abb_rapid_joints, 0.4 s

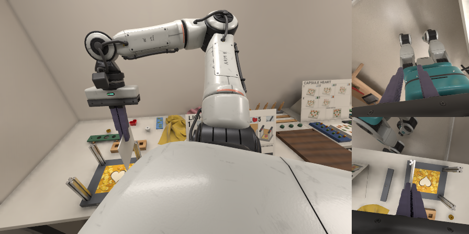R joints -6 122 16 118 -48 81 -81, 333 -315 260, -6 16 -98, 93 36 0, 2. L joints 107 32 -80 115 131 -101 -89, 259 94 278, -34 0 -94, 0 -100 0, 34. Torso joints 355. Base. Head -75 35. Camera 93 -85 541, 21 -79 -57, -97 -26 0
T_ROB_R: MoveAbsJ [-6.0,121.6,15.9,118.2,-48.3,80.6,-80.6], vmax, fine, tool0;
T_ROB_R: g_MoveTo 1.9;
T_ROB_L: MoveAbsJ [106.7,31.7,-80.2,115.3,131.4,-100.6,-89.4], vmax, fine, tool0;
T_ROB_L: g_MoveTo 34.5;
Set_torso [354.6];
Set_base [0.0,0.0,0.0];
Set_head [-74.9,35.0];

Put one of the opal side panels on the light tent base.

T_ROB_R: MoveAbsJ [-6.9,121.2,15.3,118.7,-49.4,79.5,-80.5], vmax, fine, tool0;
T_ROB_R: g_MoveTo 0.0;
T_ROB_L: MoveAbsJ [106.7,31.5,-80.2,115.1,131.4,-100.6,-89.4], vmax, fine, tool0;
Set_head [-74.8,35.0];
